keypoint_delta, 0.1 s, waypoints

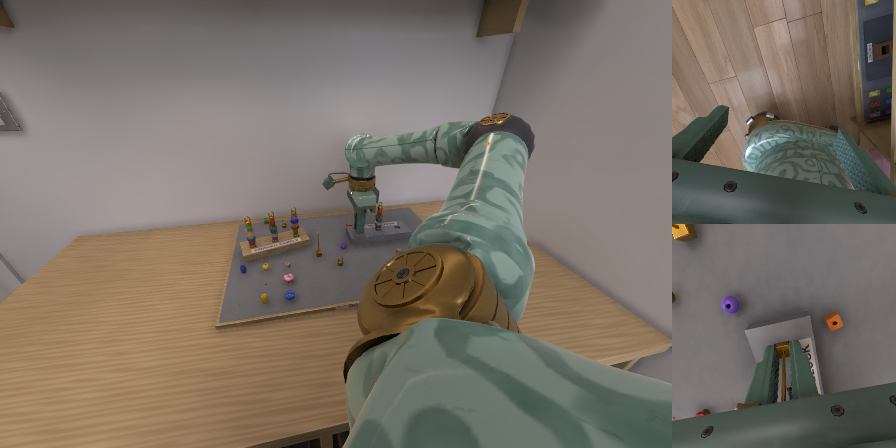R 64 387 610, 0 100 0, -20 0 98, 13. L -301 704 -154, 0 100 0, 28 0 96, 110. Base. Head -74 32. Camera 1285, 0 53 85, 100 0 0

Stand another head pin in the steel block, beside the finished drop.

R498502499502500488498499514 L499499500 B500500500 E501500
